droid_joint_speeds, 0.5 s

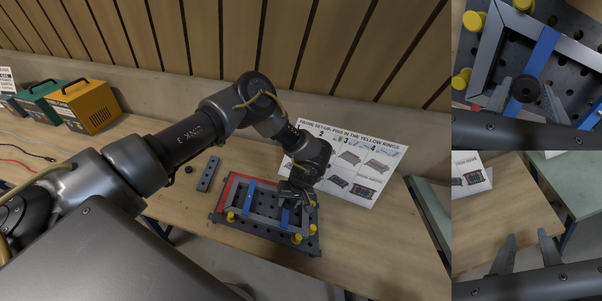R joints 65 100 -125 132 25 -29 -109, 365 -501 184, 79 0 -61, 0 -100 0, 34. L joints 96 -11 -131 79 -49 13 -155, 514 -12 111, 0 0 -100, -39 92 0, 46. Torso joints 833. Base. Camera 120 40 730, 61 35 -72, 50 -87 0

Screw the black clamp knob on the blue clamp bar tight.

[0.00, 0.00, 0.00, 0.00, 0.00, 0.00, 0.00, 0.70, -0.12, 0.07, 0.25, -0.08, -0.28, -0.11, 1.05, 0.58, 0.000, 0.000, 0.000, 0.000]
